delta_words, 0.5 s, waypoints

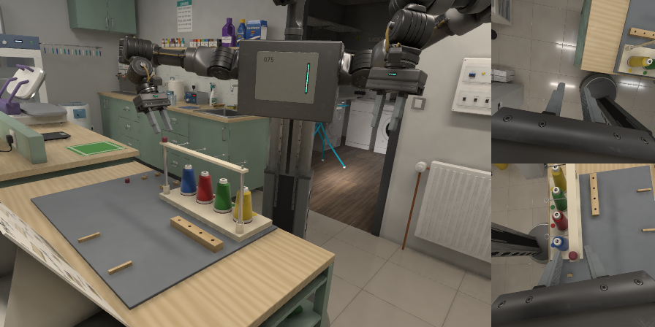R -266 215 1023, 41 87 -28, -56 0 -83, 40. L 321 114 704, -15 98 -14, -67 0 74, 30. Base. Camera 476, 1 30 95, 100 -4 0

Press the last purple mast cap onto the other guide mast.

R left 54 down 5 near 54 cw 22 L right 0 tipaway 0 B500500500
